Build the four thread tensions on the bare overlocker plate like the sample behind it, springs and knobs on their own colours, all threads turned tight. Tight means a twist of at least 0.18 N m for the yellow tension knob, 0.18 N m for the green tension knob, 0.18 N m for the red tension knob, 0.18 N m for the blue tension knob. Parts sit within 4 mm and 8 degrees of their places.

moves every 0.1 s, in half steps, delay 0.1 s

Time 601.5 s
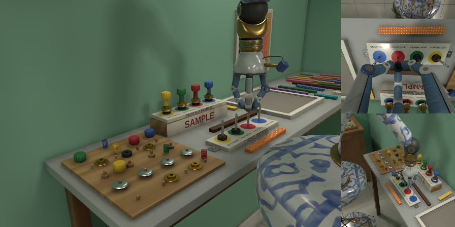C518 R552560439500600500403500476019t500482647i515509646m485508646e561439383

R500530500
R500544500
R500548500t500509496m509495496e484522528
R501542498e485520523
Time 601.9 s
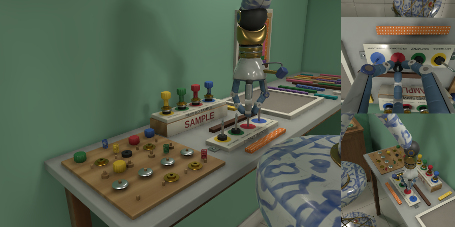C518 R552565439500600500403500476019t500482647i515509646m485508646e560442386

R500530500t500507497i492495496m507496497
R502516501t500502499i497498499m503498499
Rt500499500i501500500m500500499
R500500500t500499500m499501500
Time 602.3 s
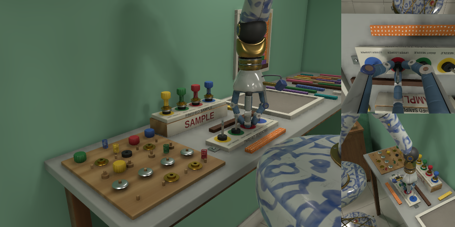C518 R553572439500600500403500476020t500482647i515509647m484509646e558445390

Rt500498500i502501500m499501500
Rt500498500m498501500
Rt500495500i505503500m496502500
Rt500496500
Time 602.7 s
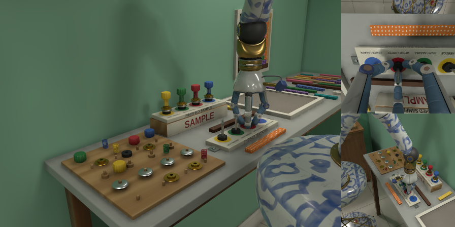C518 R553572439500600500403500476024t500479647i517510647m483510646e558445390

hold
R500498500m499501500
R500488500
R500474500
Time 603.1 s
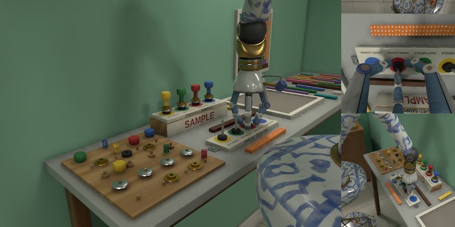C518 R552572439500600500403500476032t500475647i521512647m479511646e558445390

R498446499
R492424497500496500500
R469424485500488500500
R444440472498480499500
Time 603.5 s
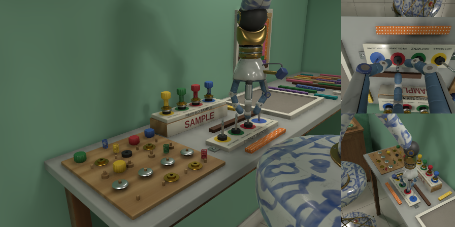C518 R552562439500600500403500475033t500475647i521512647m479512646e560440383

R418468460498472499500
R402488452500470500500
R396498447500468500500
R395500449499468502500
